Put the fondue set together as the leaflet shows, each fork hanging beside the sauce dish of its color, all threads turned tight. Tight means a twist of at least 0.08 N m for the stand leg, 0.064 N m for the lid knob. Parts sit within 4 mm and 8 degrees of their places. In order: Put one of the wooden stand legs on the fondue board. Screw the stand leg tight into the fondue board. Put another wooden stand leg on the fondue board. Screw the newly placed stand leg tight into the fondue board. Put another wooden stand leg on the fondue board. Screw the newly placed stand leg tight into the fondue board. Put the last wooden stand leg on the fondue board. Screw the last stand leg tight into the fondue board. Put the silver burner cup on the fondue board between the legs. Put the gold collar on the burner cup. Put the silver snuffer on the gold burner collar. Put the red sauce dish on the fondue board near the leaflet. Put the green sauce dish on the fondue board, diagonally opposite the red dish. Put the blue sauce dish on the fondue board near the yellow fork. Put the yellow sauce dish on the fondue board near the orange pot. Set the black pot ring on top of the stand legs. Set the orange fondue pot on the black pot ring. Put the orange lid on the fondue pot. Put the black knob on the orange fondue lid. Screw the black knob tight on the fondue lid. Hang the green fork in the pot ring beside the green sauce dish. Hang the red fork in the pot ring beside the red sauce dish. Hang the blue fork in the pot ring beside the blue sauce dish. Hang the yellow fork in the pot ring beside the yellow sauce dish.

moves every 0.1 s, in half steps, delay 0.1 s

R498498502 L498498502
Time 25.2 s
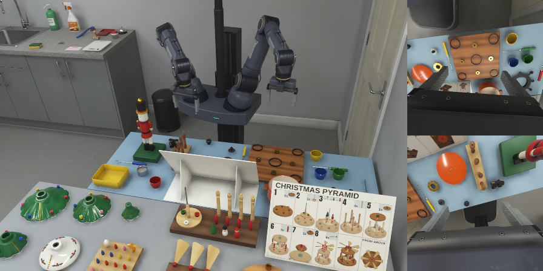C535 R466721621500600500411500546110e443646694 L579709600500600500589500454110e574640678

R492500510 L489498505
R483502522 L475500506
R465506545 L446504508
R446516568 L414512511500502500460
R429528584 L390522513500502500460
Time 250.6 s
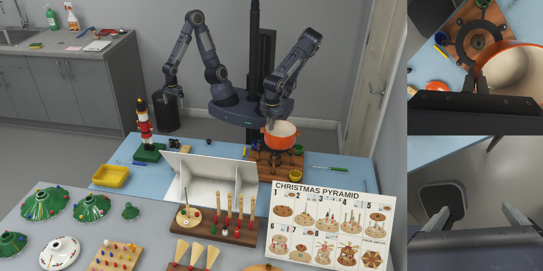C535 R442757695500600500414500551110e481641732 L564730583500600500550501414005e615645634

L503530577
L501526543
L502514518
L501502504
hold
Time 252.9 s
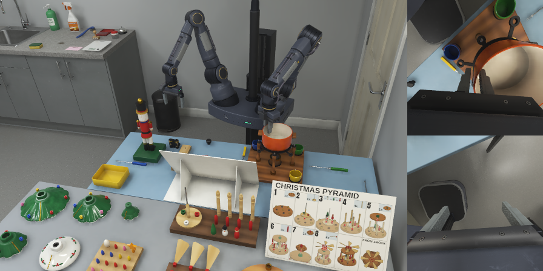C535 R441757695500600500414500551110e480641731 L565745597500600500551500414018e615644639

L500496502
L500484502
L500468502
L502446502
L500432500
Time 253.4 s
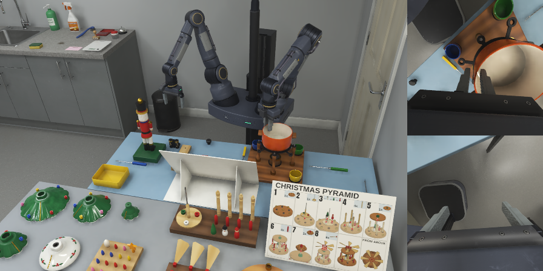C535 R441757695500600500414500551110e480641731 L565740597500600500551500414020e616643641

L488440501
L471460500500498500500
L444482496500496500500
L419502494500494500504
L398522492500492500500
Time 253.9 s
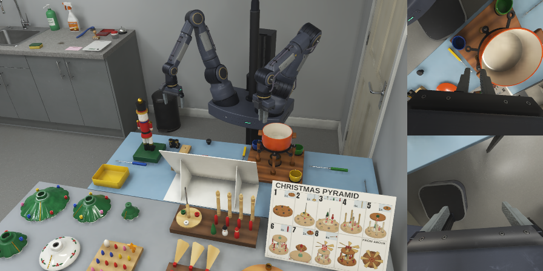C535 R442757695500600500414500551110e480641731 L556729596500600500553500415020e615643642

L388538493500492500500
L390550494500492502500e427540406
L388558495500492502500
L392560494498490502500
L394562493498490500500
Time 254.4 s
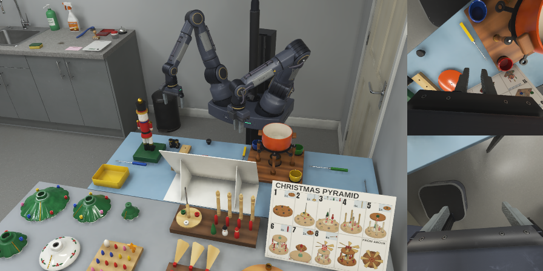C535 R441757695500600500414500551110e480641731 L525742594501600501559500419024e597652617

L396564493498492502500
L398566492498492502500
L400566492498492502500
L400566492498492502500
L408562492500492502500
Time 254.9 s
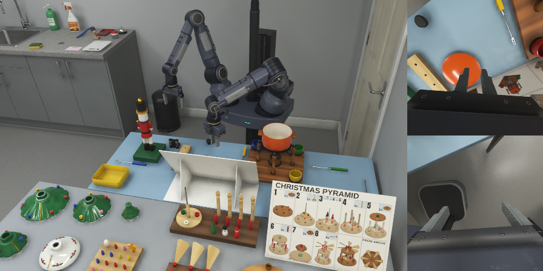C535 R441757695500600500414500551110e481641732 L496760593500600500566500425024e569667606

L419556494500494502500
L443546494498496500500
L469530497
R502498502 L489512496498498502500
hold
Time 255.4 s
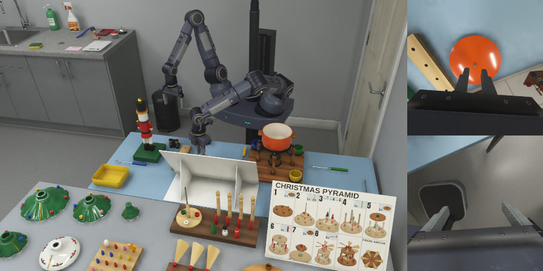C535 R441757695500600500414500551110e481641732 L480772592501600500569500428024e550681605

L502500500
hold
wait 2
L504498499
hold
hold
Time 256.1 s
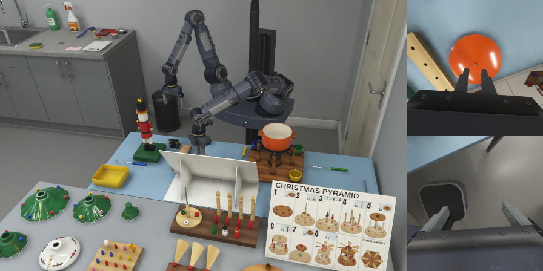C535 R441757695500600500414500551110e481641732 L480773591500600500569500428024e550681605

hold
L502512502e500512492
L502528502
L504542501
L504544499
L502538500
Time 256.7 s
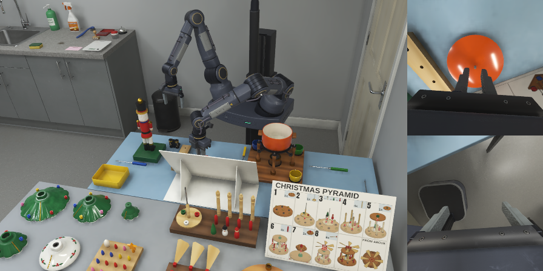C535 R441757695500600500414500551110e480641731 L480778591500600500569500428024e549684604

L502524500500500500476
L502512502
hold
hold
hold
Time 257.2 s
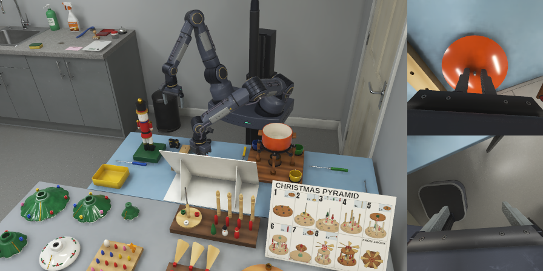C535 R441757695500600500414500551110e480641731 L480784591500600500569500428016e548688603

hold
L502496502
L502482502
L502462502
L506432501
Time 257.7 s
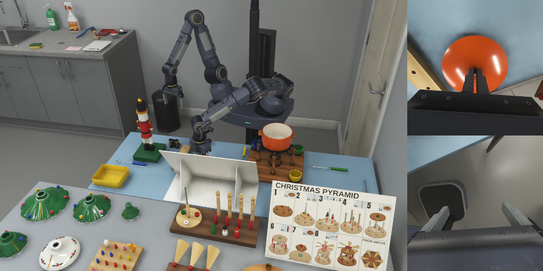C535 R441757695500600500414500551110e480641731 L480782591500600500569500428005e548687603

L514404499
L528386498
L544382496e559438509
L563392496e574440508
L578400493
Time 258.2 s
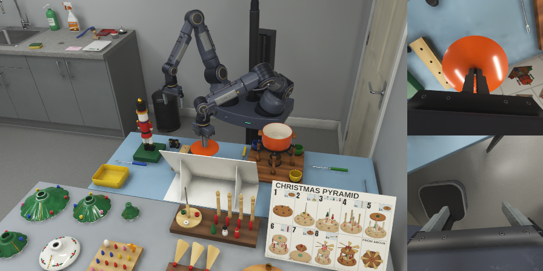C535 R441757695500600500414500551110e480641731 L486758591500600500569500428005e558673606

L592406491
L601418494
L611428491
L615436491
L619446490
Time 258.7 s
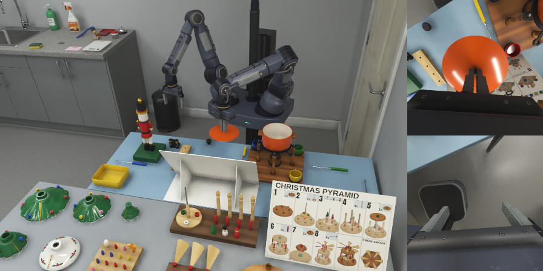C535 R441757695500600500414500551110e480641731 L514733588500600500569500428005e583656612

L621454489
L623460491
L627466490
L627476490
L627486490
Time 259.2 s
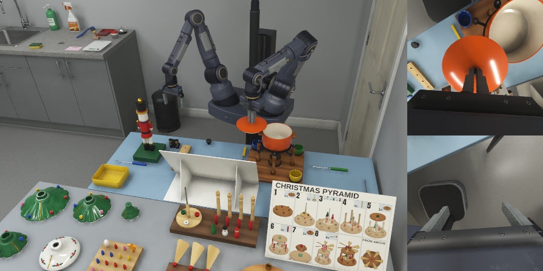C535 R441757695500600500414500551110e480641731 L546722585500600500569500428005e607646628

L621500491
L603512491
L574520493
L538518497
L516512500
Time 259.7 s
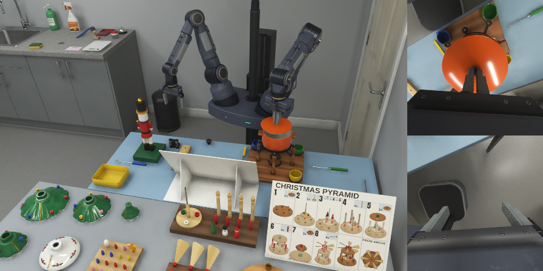C535 R441757695500600500414500551110e480641731 L573724583500600500569500428005e617643643

hold
hold
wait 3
L501498504
hold
hold
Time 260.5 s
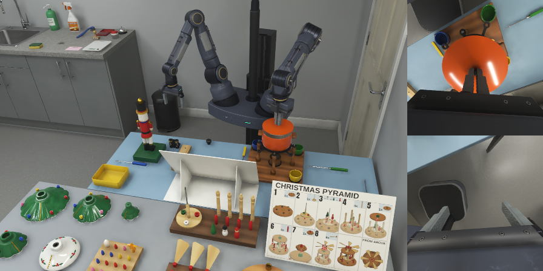C535 R441757695500600500414500551110e480641731 L574726583500600500569500428005e617642643

hold
L500506502
L498516502
L500520502
L500518502
L500518502
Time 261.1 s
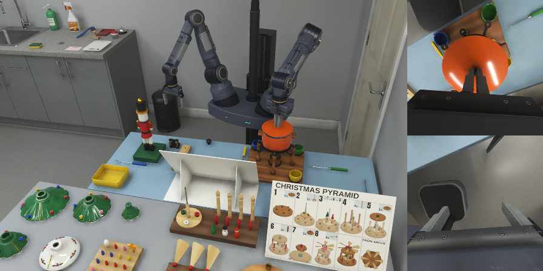C535 R441757695500600500414500551110e480641731 L573729583500600500569500428005e617643642

L500514502
L502508502
hold
hold
L500498502
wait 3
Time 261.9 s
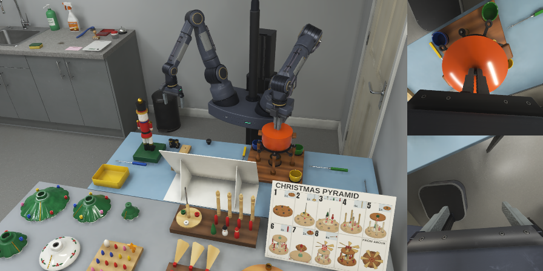C535 R441757695500600500414500551110e480641731 L573732583500600500569500428005e616643641

L502498502500500500516
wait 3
L500500502
hold
L500494502
L500480502
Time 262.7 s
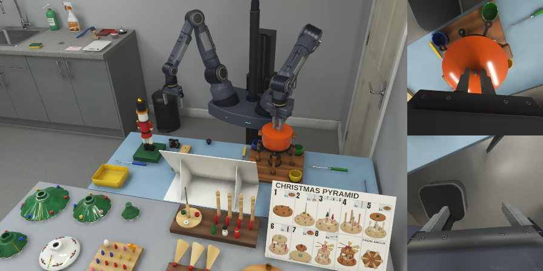C535 R441757695500600500414500551110e480641731 L573732583500600500569500428021e616643641

L498464502500496500500
L492450508500484500500
L477448517500472500500
L456464532500464500500
L434486546500456502534
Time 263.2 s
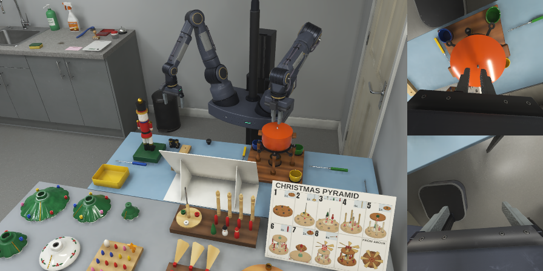C535 R441757695500600500414500551110e480641731 L571722584500600500577500436021e617642644

L417516558500444502500
L406542564500436500500
L402558565500434500500
L403568563500432502500
L407574562500432502500
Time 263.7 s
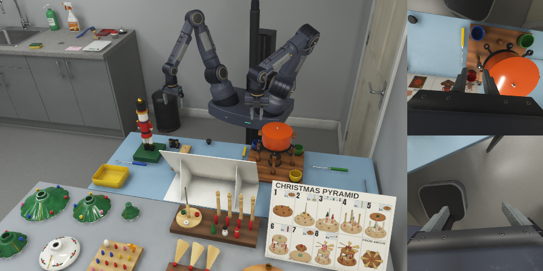C535 R441757695500600500414500551110e480641731 L548728600500600500599500484038e611643637

L407578562500430502500
L411578559500430502500
L409580561500430502500
L411580559500432502500e385528471
L413578559498432502500e380532486
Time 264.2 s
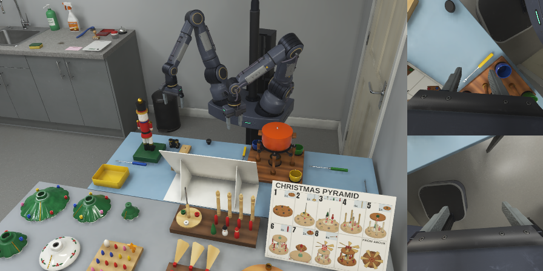C535 R441757695500600500414500551110e480641731 L525747615500600500591500541055e587648623

L411576559498432502500
L411572559500434502500
L412562557500436502500e381530547
L427544547498448502500e402518565
L448522534498464502500e436510560
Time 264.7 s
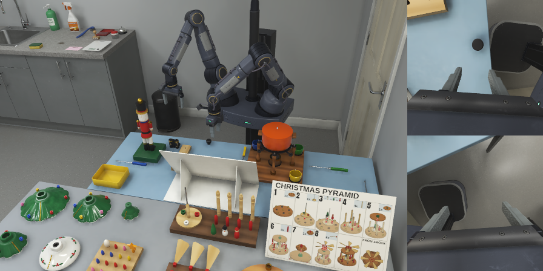C535 R441757695500600500414500551110e480641731 L498770632500600500545500589055e554657627

L469506519500480502500e466504540
L487500507500490502500
hold
hold
hold
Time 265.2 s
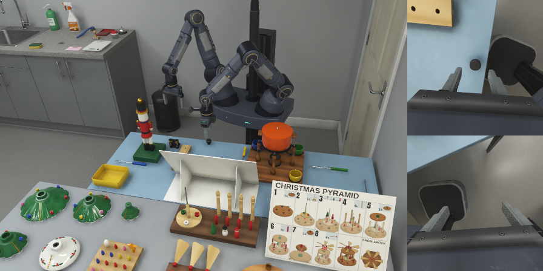C535 R441757695500600500414500551110e480641731 L490773638500600500527500596055e545658637

hold
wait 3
L504514499e489506507
L504530499e477512515
L504544501500500498500e466518522
L504550501e461522525
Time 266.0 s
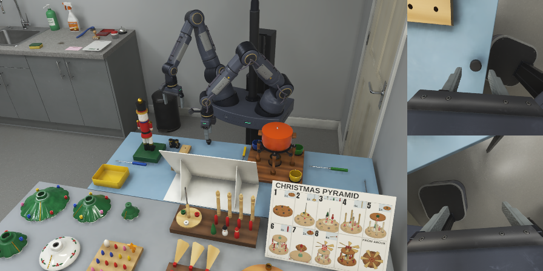C535 R441757695500600500414500551110e480641731 L490775637500600500527500596055e543659638

L502542502e469520519
L502526500500500502460e480514511
L502512500500500502460
L502502502500500500460
hold
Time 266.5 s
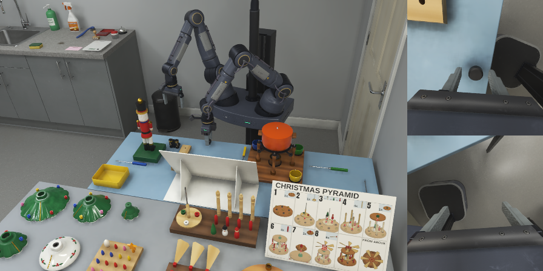C535 R441757695500600500414500551110e480641731 L491786637500600500527500596055e536663642

L502498500500500500460
L502500500500500500463
hold
hold
L502496502
L502484500e507490511
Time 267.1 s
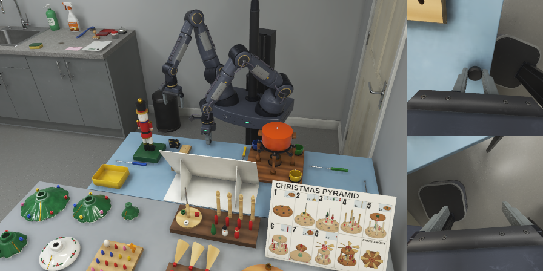C535 R441757695500600500414500551110e480641731 L490786637500600500527500596029e535663642

L506466499500498500500e517478519
L520442489500490500500e535462519
L536424478500480500500e552448523
L556414465500474500500
L572414455500470500500
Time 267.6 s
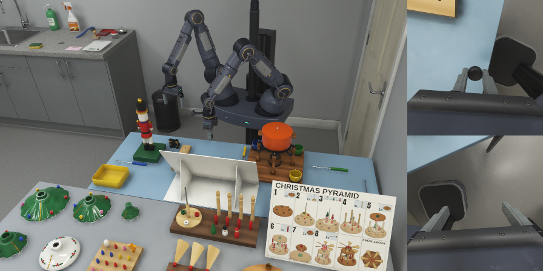C535 R441757695500600500414500551110e480641731 L493776636500600500522500598029e543655647

L583416449500468500500
L586422446500468498500
L588422443500468498500
L588424443500470498500
L590426443500470498500
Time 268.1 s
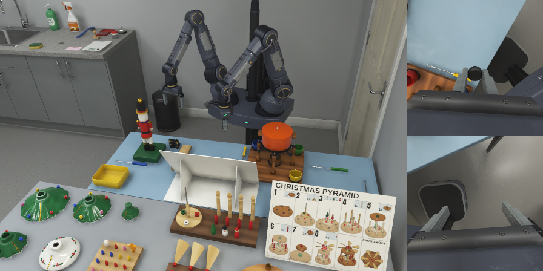C535 R441757695500600500414500551110e480641731 L515752621500600500490500600029e569642647

L590430443500470498500
L593430440500468498500
L593430440500468498500
L593434440498468498500
L597438437498468498500
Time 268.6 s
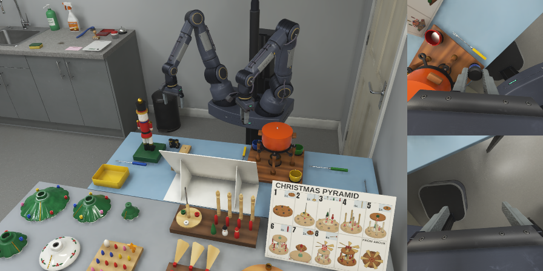C535 R441757695500600500414500551110e480641731 L539733605500600501462499593029e594638648

L600444434500468498500
L600452432500470498500
L593470438500472498500
L582490447500476498500
L559506462498482498500
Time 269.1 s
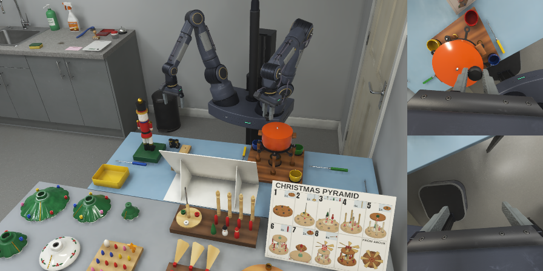C535 R441757695500600500414500551110e480641731 L565720588500600501438499578029e608639649

L532514480498490498500
L515510493
hold
hold
hold
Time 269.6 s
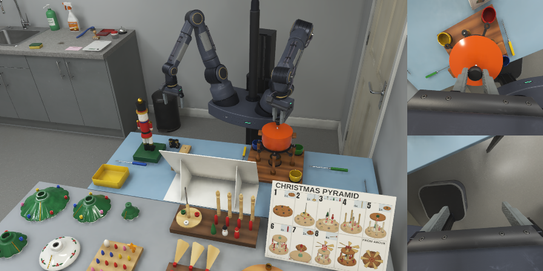C535 R441757695500600500414500551110e480641731 L573722582501600500431501572029e608639648

hold
hold
L498500502
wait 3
L503510505
L504524507
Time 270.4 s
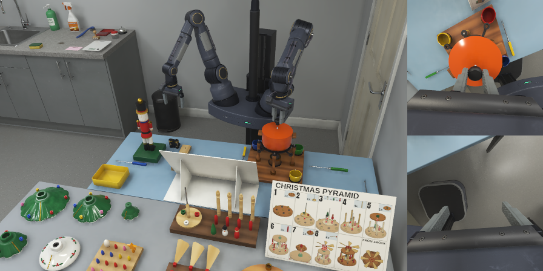C535 R441757695500600500414500551110e480641731 L573722582500600500431501572029e608639648

L503528505
L502522502
L500512502
L500504502
hold
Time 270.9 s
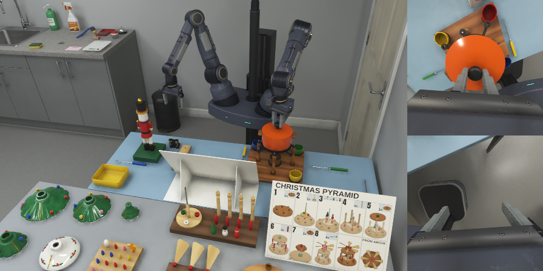C535 R441757695500600500414500551110e480641731 L573727583500600500431500572029e606639647

hold
L500502502500546500500
L500502502500592500500
L500502502500608500500
L500502502500610500500
L500502502500610500500
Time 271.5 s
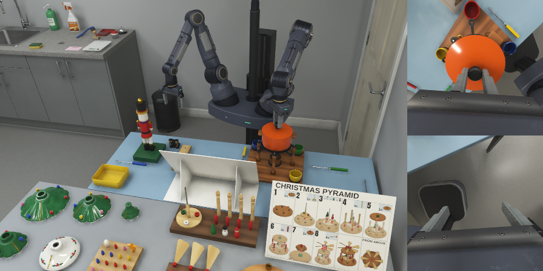C535 R441757695500600500414500551110e480641731 L573727583500600500478500597029e607639647

L500502502500612500500
L500502502500612500500
L500502502500614500500
L500502502500612500500
L500502502500610500500
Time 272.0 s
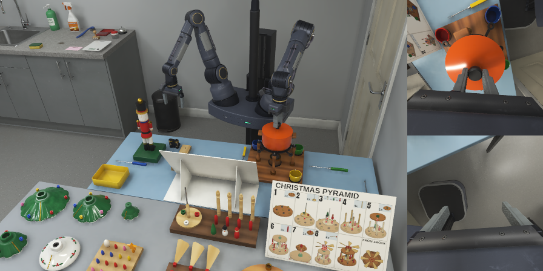C535 R441757695500600500414500551110e480641731 L573727583500600500573500569029e609640647

L500502502500612500500
L500502502500612500500
L500502502500612500500
L500502502500610498500
L500502502500612498500
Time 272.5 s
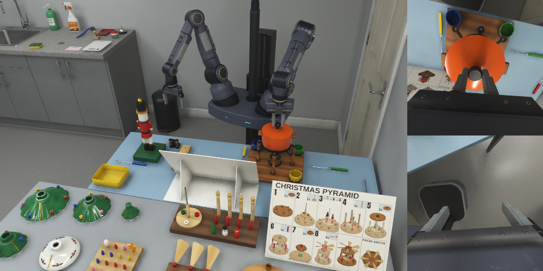C535 R441757695500600500414500551110e480641731 L573727583500600500596500473029e610640646

L500502502500610500500
L502502502500612500500
L500502502500612498500
L500502502500612498500
L502502502500610500500
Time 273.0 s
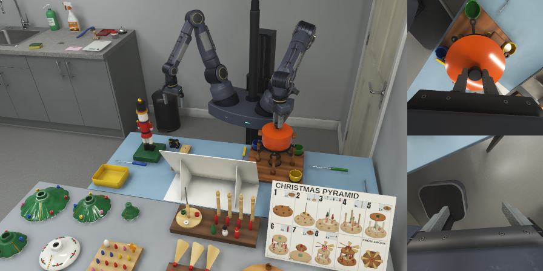C535 R441757695500600500414500551110e480641731 L573727583500600500525500403029e611640645

L502502502500610500500
L502502502500612500500
L502502502500612500500
L502502502500604500510
L502502502500564500500
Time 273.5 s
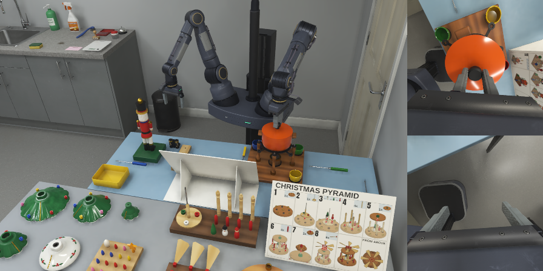C535 R441757695500600500414500551110e480641731 L573727583500600500437500422029e611640645

L502502502500524500500
hold
hold
hold
L500498502498492500500
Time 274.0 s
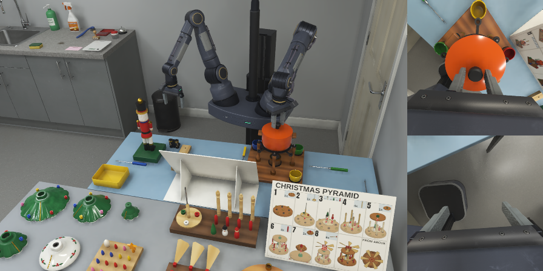C535 R441757695500600500414500551110e480641731 L573728583500600500412500453039e611641645

L500498502498454500500
L500500502500414500500
L500500502500394500500
L502498502500388500500
L502498502500390500500
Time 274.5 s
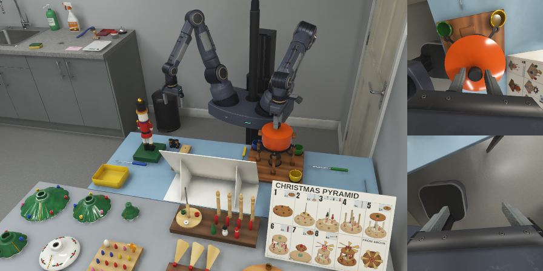C535 R441757695500600500414500551110e480641731 L573728583500600500458500409039e611640645

L500498502500390500500e491496504
L500500502500390500500
L500500502500388500500
L502500502500390500500
L502498502498390500500
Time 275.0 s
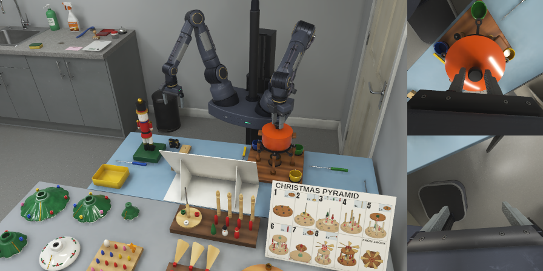C535 R441757695500600500414500551110e480641731 L573728583500600500558500418039e610640646

L500498502498390500500
L502498502500390502500
L500500502500392502500
L500500502500390500500
L502498502500392500500
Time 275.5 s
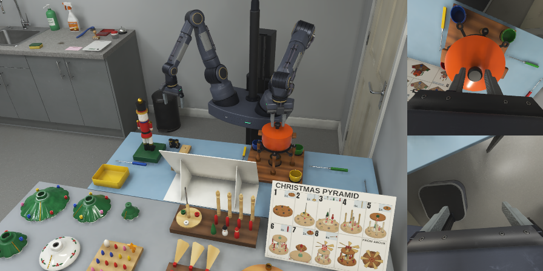C535 R441757695500600500414500551110e480641731 L573728583500600500600500508039e609640646

L502498502500388500500
L500498502500390500500
L500500502500390500500
L502500502498392500500
L502498502498388500500
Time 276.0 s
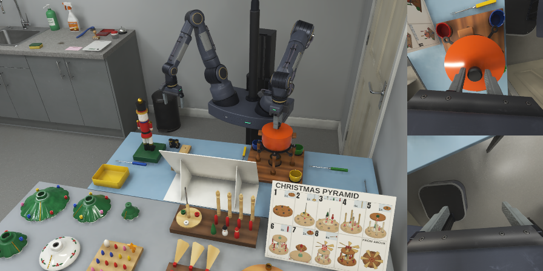C535 R441757695500600500414500551110e480641731 L573728583500600500553500584039e608640646

L500498502500388500500
L500500500500390500500e486498503
L502500500500392500500
L500498502498398500462
L502498502498436500500
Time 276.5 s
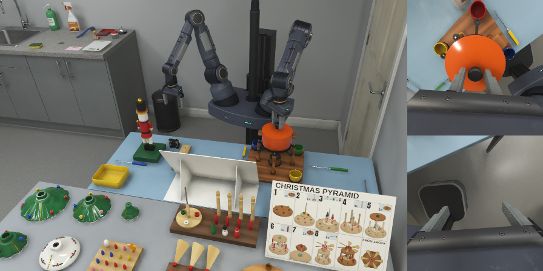C535 R441757695500600500414500551110e480641731 L573728583500600500445500584039e606639647

L502498502500478500500
hold
hold
L500500502
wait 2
L500500502500546500500
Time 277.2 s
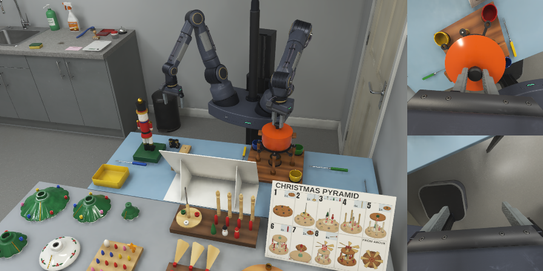C535 R441757695500600500414500551110e480641731 L573728583500600500431500572029e606639647

L500502502500592500500
L500502502500610500500
L500502502500610500500
L502502502502610500500
L502502502502610500500
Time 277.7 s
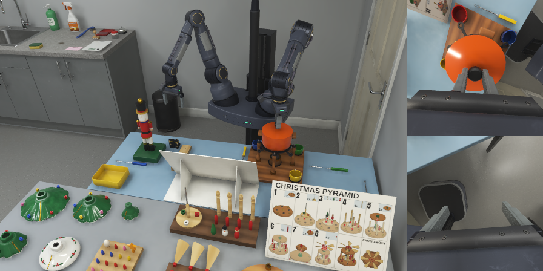C535 R441757695500600500414500551110e480641731 L573728583500600499498501600029e608639647

L500502502500610500500
L500502502500610500500
L500502502500612500500
L502502502500610500500
L502502502500610498500
